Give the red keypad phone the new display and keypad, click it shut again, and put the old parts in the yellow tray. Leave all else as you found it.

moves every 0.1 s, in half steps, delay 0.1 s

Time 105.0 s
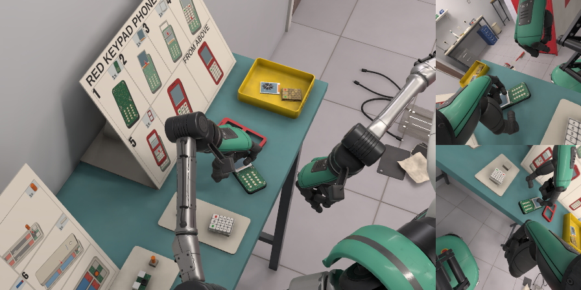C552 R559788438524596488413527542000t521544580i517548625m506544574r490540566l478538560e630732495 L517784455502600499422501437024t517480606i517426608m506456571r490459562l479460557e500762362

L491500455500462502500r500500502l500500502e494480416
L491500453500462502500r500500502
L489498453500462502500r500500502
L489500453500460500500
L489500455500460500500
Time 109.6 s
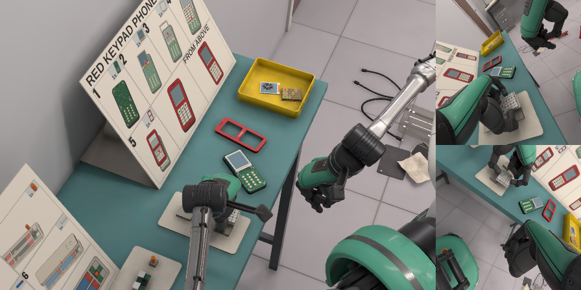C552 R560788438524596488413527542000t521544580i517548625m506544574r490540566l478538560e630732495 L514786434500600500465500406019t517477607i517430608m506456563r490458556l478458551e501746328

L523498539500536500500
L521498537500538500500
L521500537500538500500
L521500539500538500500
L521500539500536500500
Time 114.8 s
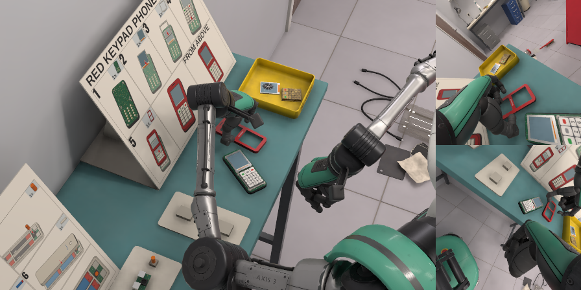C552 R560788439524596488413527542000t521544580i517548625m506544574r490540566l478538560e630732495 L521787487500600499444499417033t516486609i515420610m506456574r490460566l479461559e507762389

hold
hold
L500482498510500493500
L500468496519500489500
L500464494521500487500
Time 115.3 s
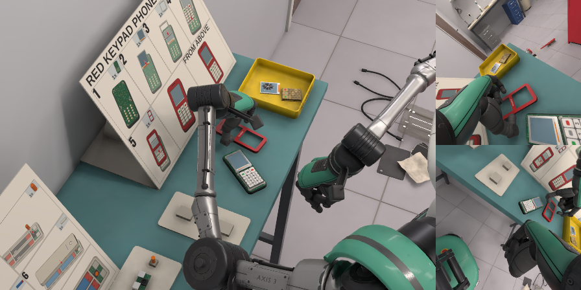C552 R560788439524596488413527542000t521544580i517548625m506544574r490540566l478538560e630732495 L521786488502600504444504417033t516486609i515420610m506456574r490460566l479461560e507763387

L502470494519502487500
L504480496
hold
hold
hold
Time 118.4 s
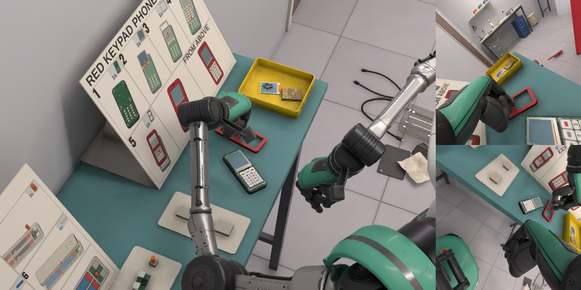C552 R560788438524596488413527542000t521544580i517548625m506544574r490540566l478538560e629732495 L522786488511598514444518419000t521456581i518454624m506457575r490460566l478461559e507766383

L501502512
L501502508
L502502504i499497501
L502500502i499496501
L502494502i499496501
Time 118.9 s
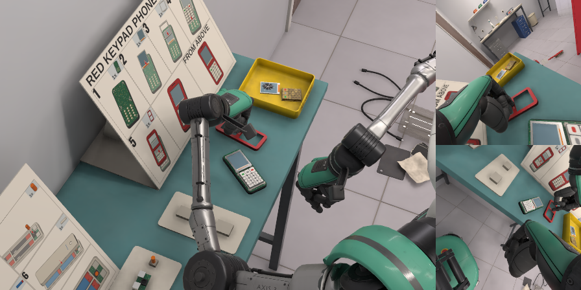C552 R560788438524596488413527542000t521544580i517548625m506544574r490540566l478538560e629732495 L522786490510598514445518419000t521456581i517454624m506457575r490460566l478461559e507766385

L500486500i499496501
L500474500i499497501
L500470500i500498501
L502470500
L500478500
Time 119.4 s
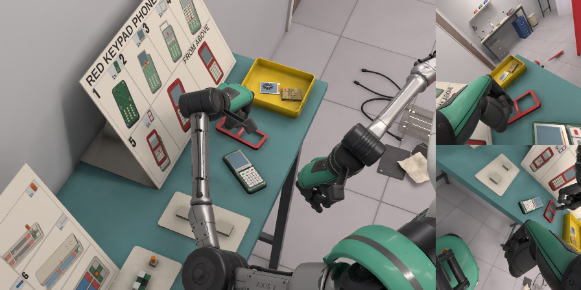C552 R560788438524596488413527542000t521544580i517548625m506544574r490540566l478538560e629732495 L522781490510598514445518419000t521456581i517452625m506457575r490460566l478461559e507764386

L500488500
hold
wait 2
Lt500499502i499497501
Lt499501517i498483503
Lt496519538i497463504
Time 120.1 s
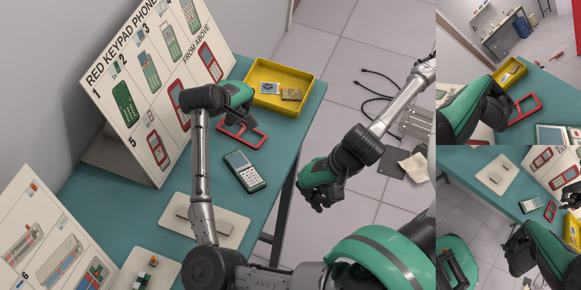C552 R560788438524596488413527542000t521544580i517548625m506544574r490540566l478538560e629732495 L522779490510598514444517419000t521456585i517447626m506457575r490460566l478461559e507763386

Lt495542540i498452499
Lt496552524i500460496l501500500
Lt498537506i501475495
Lt499518499
Lt499507498
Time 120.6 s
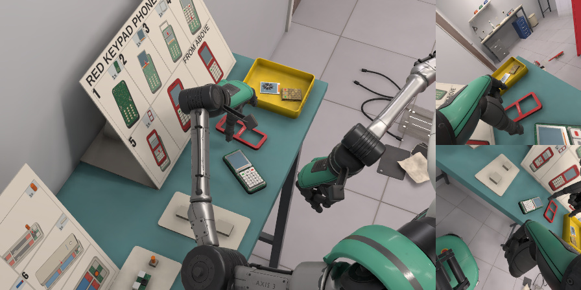C552 R560788438524596488413527542000t521544580i517548625m506544574r490540566l478538560e629732495 L522779490510598514444517419067t516509624i516397625m506457575r490460566l479461560e507763386

hold
hold
Lt500492502i499503501
Lt500486502i499508502
Lt500485499i499512501
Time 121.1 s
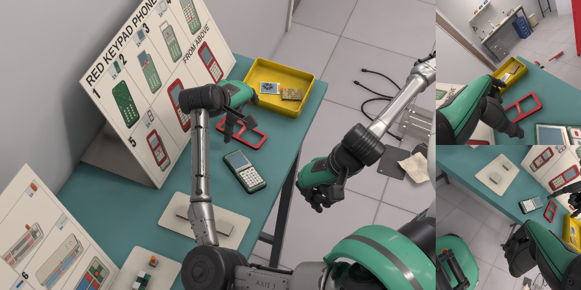C552 R560788438524596488413527542000t521544580i517548625m506544574r490540566l478538560e629732495 L522779490510598514444517419062t515505624i515398625m506457575r490460566l479461560e507763386

Lt500488495i500512500
Lt500490488i500510494
Lt500491486i500511486
Lt500494494i500507494
Lt500496500i501507495m500500498r500500498l500499499
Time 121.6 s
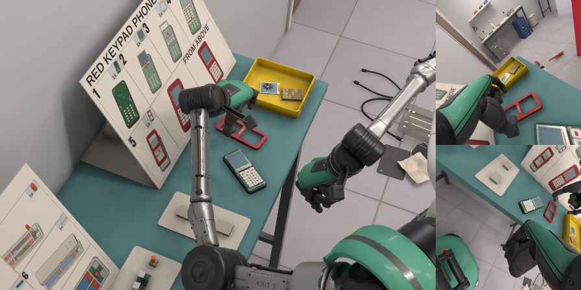C552 R560788438524596488413527542000t521544580i517548625m506544574r490540566l478538560e629732495 L522779490510598514444517419034t515487611i515418615m506457575r490460566l479461560e507763386

Lt500500498i500502495m501500500r499500500l501500500
Lt500498497i500500499r500500501
L500502500498500502500t500496496i500501501m500500498r500500499l500500499
L502510500494500504500t500501501i500499500m500499500r500500501l500499500
L504520500489500509500t500500501i501503497m500500499r500500499l500500499
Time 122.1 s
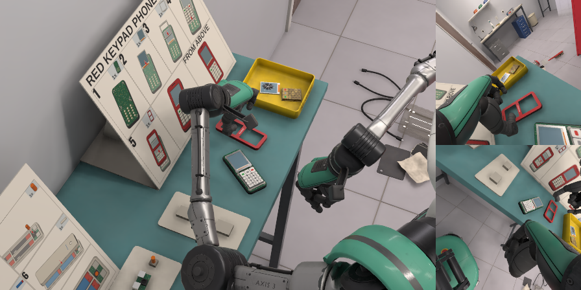C552 R559788438524596488413527542000t521544580i517548625m506544574r490540566l478538560e629732495 L522780490509599513444515418030t515483609i515421614m506457573r490460565l479461559e507763387

L504528500485500511500t501497501i501505497m500500497r500500497l500500498
L504528500485498511500t501495500i501506498r500500497l501500497
L504526500487498509500t500502500i500498500m500500502r500500501l500500501
L504520498489500509500t500501499i500498500m500500502r500500502l500500501
Lt500498499i500501499m500500499r500499498l500499499
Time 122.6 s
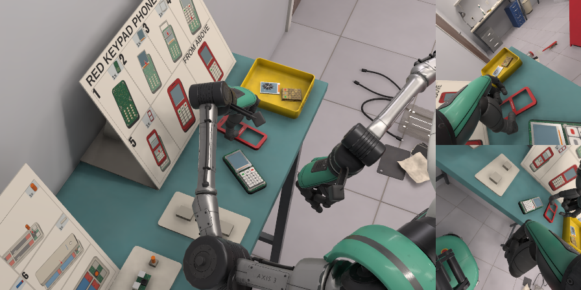C552 R560788438524596488413527542000t521544580i517548625m506544574r490540566l478538560e629732495 L523787489501600501444501417029t516483610i516423611m506457573r490460565l478461558e508762390

L500504500i500504499r500500497
Lt500504500i499496500m500500502r500500502l501500502
Lt499505499i499495499r500501503l501501503
Lt500505499r500500502
L500502498t500502499r500500501l500500501
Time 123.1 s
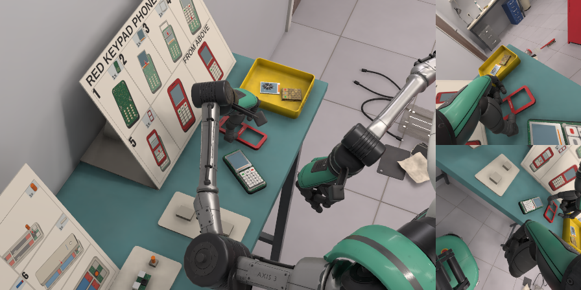C552 R559788438524596488413527542000t521544580i517548625m506544574r490540566l478538560e629732495 L522788489500600500444500417032t515485609i515421610m506457574r490460565l479461559e508762391

L500506496
L498512496
L500518498
L500520500
L500516500
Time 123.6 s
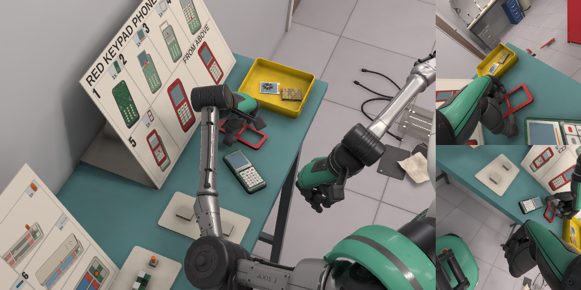C552 R559788438524596488413527542000t521544580i517548625m506544574r490540566l478538560e629732495 L522791489500600500444500417033t516486609i515420610m506457574r490460566l479461560e508763389

L500510500
hold
hold
Lt501495498i501505499
hold
L500504498500500500500
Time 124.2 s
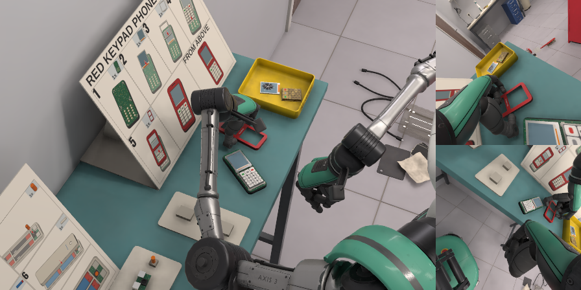C552 R560788438524596488413527542000t521544580i517548625m506544574r490540566l478538560e630732495 L522792489500600500444500417031t516485608i516421609m506457574r490460566l479461560e508763389

Lt499500500i500499500
Lt499497500i500503499m500500498r500499498l500500498
Lt500494500i501506499m500500497r500500497
Lt501493499i501507498m500500497r500500497l501500497
L500500500t501491498i501509498m500500497r500500497
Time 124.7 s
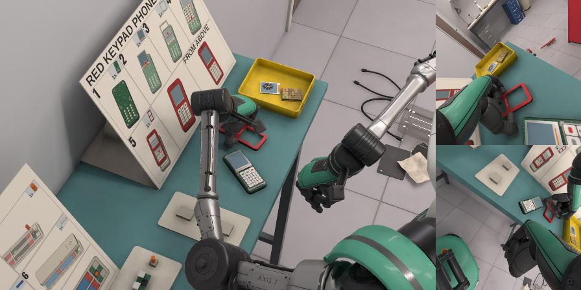C552 R560788438524596488413527542000t521544580i517548625m506544574r490540566l478538560e629732495 L522792489500600500444500417027t515483607i516424608m506456572r490460564l479461558e508764389

L500496500m500500497r500500497l501499498
L502488498t501491498m500500497r500500497l500500498
L501472490m500500497r500500497l500500498
L500462478500504500500
L501466458500516500500m500500497r500499497l500499498
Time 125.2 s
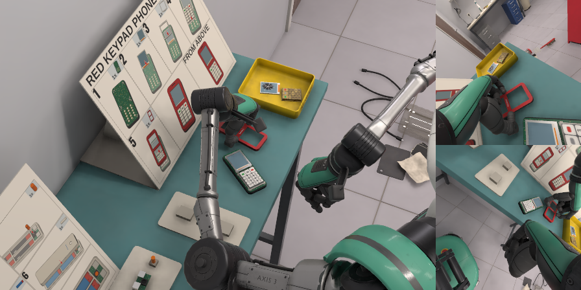C552 R559788439524596488413527542000t521544580i517548625m506544574r490540566l478538560e629732495 L522789487500600500444500417026t516482607i516424608m506456567r490460560l479460554e507763388

L502482442500530498500
L501492434500538498500m500500497l500499498
L501498432500542498500
L501498432500542500500m500499498r499499499l500499498
L503502434498538500500
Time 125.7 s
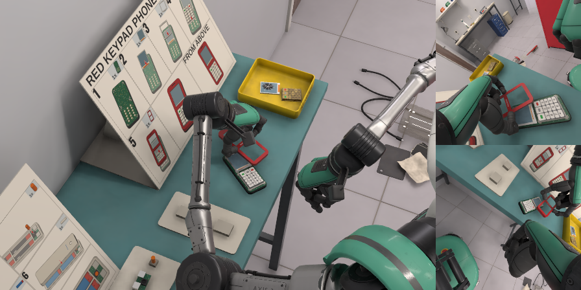C552 R559788438524596488413527542000t521544580i517548625m506544574r490540566l478538560e630732495 L523785473500600501423501436026t516482607i516424608m506456563r490459557l478459552e504763379

L502504446498526500500
L501508460498516498500m500499500r500498499
L500506476
hold
L502500500
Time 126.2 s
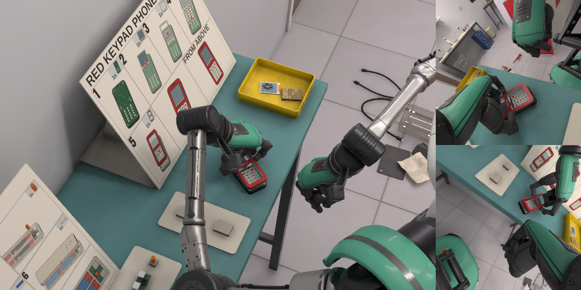C552 R559788438524596488413527542000t521544580i517548625m506544574r490540566l478538560e630732495 L523786462500600500414500450027t516482607i516424608m506455563r490457556l478458551e502764374

hold
hold
L500502502491498509500
L502504504483498515500
L502504504
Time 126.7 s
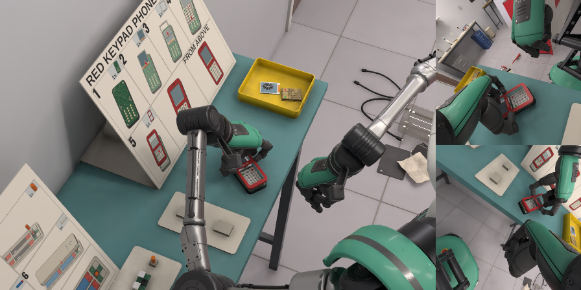C552 R559788438524596488413527542000t521544580i517548625m506544574r490540566l478538560e629732495 L523787462497600496414495449027t516482607i516424608m506455563r490457556l478458551e503763377

L502504502494500504500
L500508498
L500510498
L500510500
L500508500
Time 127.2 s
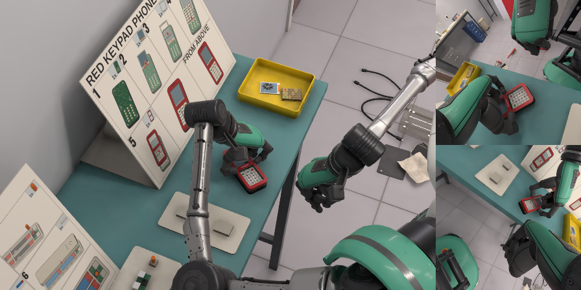C552 R559788438524596488413527542000t521544580i517548625m506544574r490540566l478538560e629732495 L523789462493599492414490449027t516482607i516424608m506455563r490457556l478458551e503763377

L502508500
L500508500e498496496
L500508500
L500510500
hold
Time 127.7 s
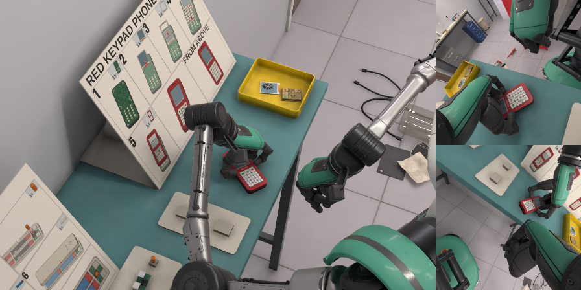C552 R560788438524596488413527542000t521544580i517548625m506544574r490540566l478538560e630732495 L523791462493599492414490450028t516482607i516424607m506455563r490457556l478458551e503762377

hold
L500504498
L500500498
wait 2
L500500500t501493498i501506498
L500498500t500498500i500502500
L500494500t500501500i500499500
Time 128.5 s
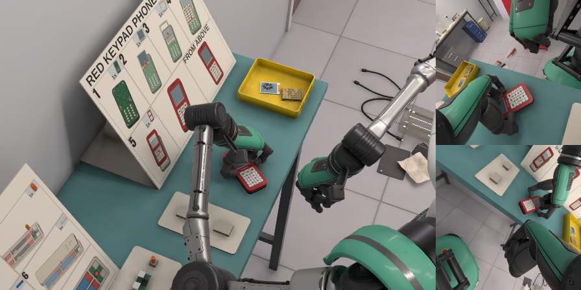C552 R560788438524596488413527542000t521544580i517548625m506544574r490540566l478538560e630732495 L523790462493599492414490450028t516482607i516424607m506455563r490457556l478458551e503762377

L500490500
L500484500t499502500i500498500
L500476500t499503502i499497502
L500460500t499504504i499496504m500501504r500502504l500501503
L500442498m500502507r500501503
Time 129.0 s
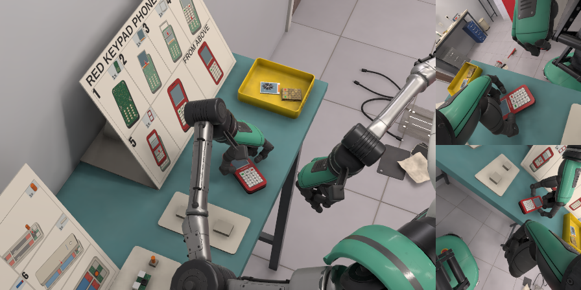C552 R560788438524596488413527542000t521544580i517548625m506544574r490540566l478538560e630732495 L523785462493599492414490449033t515486609i515420610m506455564r490457557l478459551e502761378

L495420492t500502501m500502507r500502507l501502506
L487406481m500500506r500501504l500501503
L476404468m500500505r500500504
L467414456r500500502l500500502
L467430456r500500502e476456472
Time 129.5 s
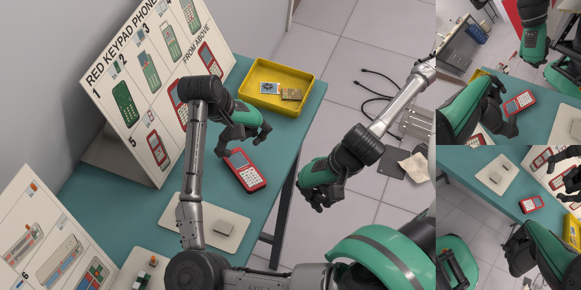C552 R560788439524596488413527542000t521544580i517548625m506544574r490540566l478538560e630732495 L519764456493599492414490449035t515487610i515419611m506457574r490459563l478460556e499753378

L473448464r500500502e478456469
L485472479r500500502l501500502
Lr500501501
L500498500r500501501
hold
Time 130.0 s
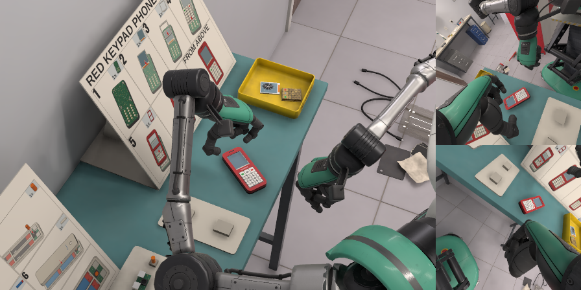C552 R560788438524596488413527542000t521544580i517548625m506544574r490540566l478538560e629732495 L515757452493599492414490450035t515487610i515419611m506457574r490460566l479461559e496747374

hold
hold
hold
hold
hold
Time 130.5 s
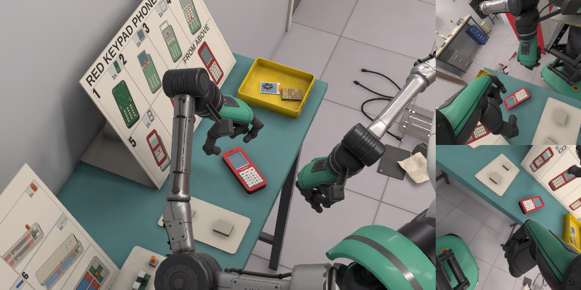C552 R560788438524596488413527542000t521544580i517548625m506544574r490540566l478538560e629732495 L515757452493599492414490450035t515487610i515419611m506457574r490460566l479461559e496747374

hold
hold
hold
hold
hold
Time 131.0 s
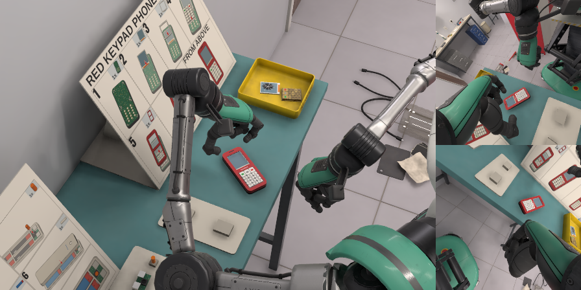C552 R559788438524596488413527542000t521544580i517548625m506544574r490540566l478538560e629732495 L515757452493599492414490450035t515487610i515419611m506457574r490460566l479461559e496747374

done
